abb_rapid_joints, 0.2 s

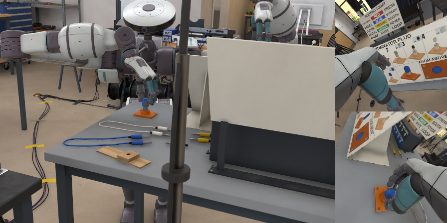R joints 147 44 -83 135 -99 74 -122, 564 7 67, 0 -1 -100, 79 61 -1, 36, tips 21 30 153, 34 87 155, 9 86 155. L joints 145 85 -48 120 98 -108 36, 500 448 288, 1 0 -100, -100 0 -1, 119, tips 22 14 152, 30 -130 154, 6 -130 154. Torso joints 193. Base. Camera 2045 73 515, -95 2 -32, 1 100 3
T_ROB_R: MoveAbsJ [147.0,44.0,-83.2,135.3,-99.3,73.8,-121.7], vmax, fine, tool0;
T_ROB_R: g_MoveTo 36.3;
T_ROB_R: Set_thumb [20.8,29.8,153.2];
T_ROB_R: Set_index [33.9,86.5,154.7];
T_ROB_R: Set_middle [9.2,86.4,154.9];
T_ROB_L: MoveAbsJ [145.3,84.9,-47.7,120.1,98.4,-107.8,35.8], vmax, fine, tool0;
T_ROB_L: g_MoveTo 119.0;
T_ROB_L: Set_thumb [21.5,13.6,151.9];
T_ROB_L: Set_index [29.9,-129.6,153.6];
T_ROB_L: Set_middle [5.8,-130.1,154.5];
Set_torso [193.0];
Set_base [0.0,0.0,0.0];

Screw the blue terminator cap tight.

T_ROB_R: MoveAbsJ [142.0,47.0,-80.2,131.3,-89.1,64.8,-150.7], vmax, fine, tool0;
T_ROB_R: g_MoveTo 30.7;
T_ROB_R: Set_thumb [21.8,34.8,152.2];
T_ROB_R: Set_index [33.9,83.5,153.7];
T_ROB_R: Set_middle [9.2,83.4,154.0];
T_ROB_L: MoveAbsJ [145.1,85.1,-47.9,120.2,98.3,-107.5,35.7], vmax, fine, tool0;
Set_torso [194.7];
